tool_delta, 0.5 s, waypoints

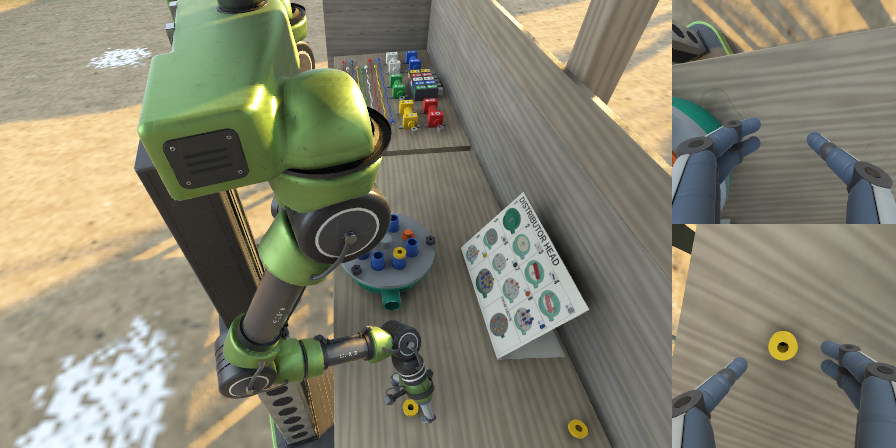R 124 1004 323, 0 100 0, -52 0 85, 80, tips 0 -49 145, 12 48 146, -12 48 146. L 30 920 1099, 0 100 -1, 23 1 97, 50, tips 0 34 146, 12 -33 146, -12 -33 147. Base. Camera 1888, -5 72 69, 100 7 0

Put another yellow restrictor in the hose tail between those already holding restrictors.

R503498507500500500495t500505500i500495500m500496500 L500500500500500500501t500500500i500500500 B500500500
